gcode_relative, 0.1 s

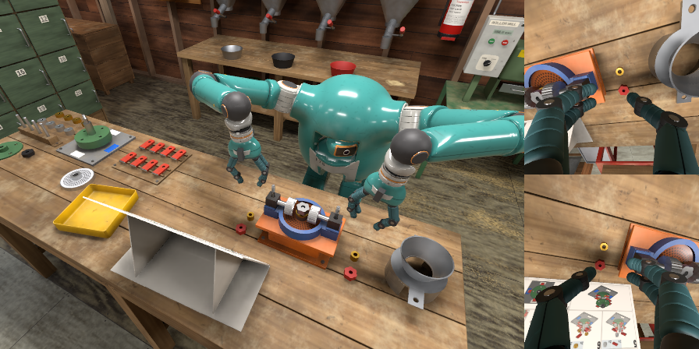R 498 -171 181, -2 11 -99, -28 95 11, 43, tips 0 -31 146, 12 30 147, -12 29 147. L 497 169 180, -1 -12 -99, 28 95 -12, 43, tips 0 31 146, 12 -29 147, -12 -30 146. Base. Camera 1025 134 726, -68 -34 -66, -44 90 -1

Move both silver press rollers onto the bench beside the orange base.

T1 G91 G1 X0.0 Y11.9 Z10.7 A0.2 B-0.1 C-3.5 S43.6
T2 G91 G1 X-0.8 Y-12.7 Z11.6 A-0.1 B0.0 C3.9 S43.3
